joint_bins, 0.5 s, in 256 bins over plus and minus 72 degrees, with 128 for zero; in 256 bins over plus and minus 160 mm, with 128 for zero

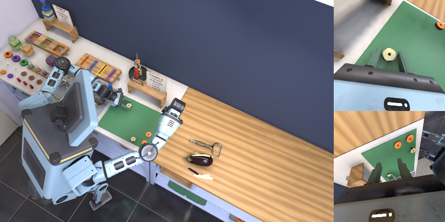R joints 114 21 -62 48 91 -115 -75, 611 -204 180, -26 26 -93, -94 -30 18, 44. L joints 114 47 -110 114 -137 28 47, 546 96 27, 51 -57 -64, -74 -67 1, 46. Torso joints 413. Base. Camera 100 -737 1612, 35 34 -87, 77 -64 5

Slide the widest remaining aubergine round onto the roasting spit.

128 128 128 128 128 128 128 102 129 128 127 128 130 129 127 71 128 128 128 128
